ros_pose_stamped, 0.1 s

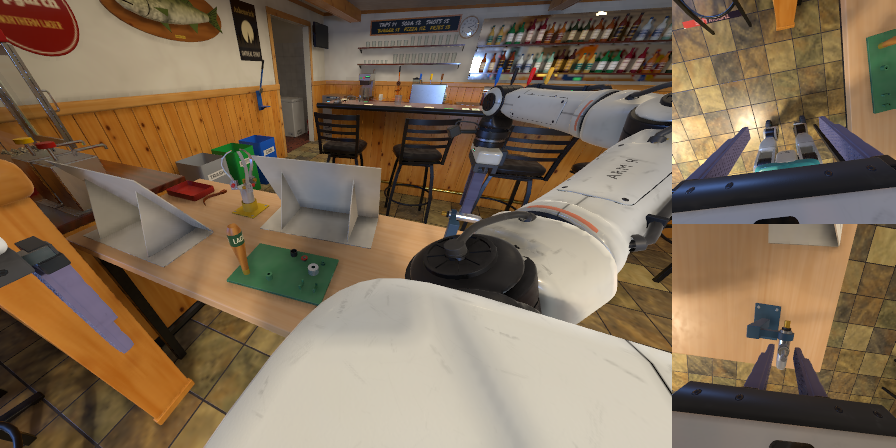R -4 -737 1078, -1 0 -100, 4 -100 -1, 35. L 372 -32 1156, 0 0 -100, 0 -100 0, 128. Base. Head -66 34. Camera 106 -81 1393, 34 -75 -57, -91 -41 0
right_pose: {position: {x: -0.0037, y: -0.7368, z: 1.0783}, orientation: {x: -1.000, y: -0.019, z: 0.006, w: 0.002}}
right_gripper: {position: 0.0355}
left_pose: {position: {x: 0.3715, y: -0.0319, z: 1.1558}, orientation: {x: 1.000, y: 0.001, z: 0.000, w: 0.000}}
left_gripper: {position: 0.1280}
base: {forward: 0.0000, left: 0.0000, turn_left: 0.000}
head: {pan: -1.150, tilt: 0.601}

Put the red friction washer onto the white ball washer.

right_pose: {position: {x: -0.0038, y: -0.7368, z: 1.0892}, orientation: {x: -1.000, y: -0.019, z: 0.006, w: 0.002}}
base: {forward: 0.0001, left: -0.0001, turn_left: 0.000}
head: {pan: -1.149, tilt: 0.601}
